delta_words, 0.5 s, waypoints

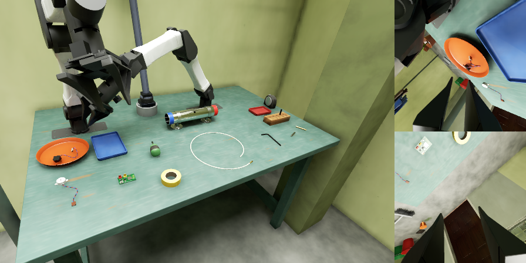R -172 218 449, 33 83 -45, 94 -33 8, 62. L -346 384 643, -63 66 -42, 78 47 -43, 26. Camera 1199, 5 52 85, 100 -9 0

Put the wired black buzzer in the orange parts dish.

R right 0 tipaway 0 close 1 L right 27 up 16 away 28 tipaway 1 ccw 1 close 1
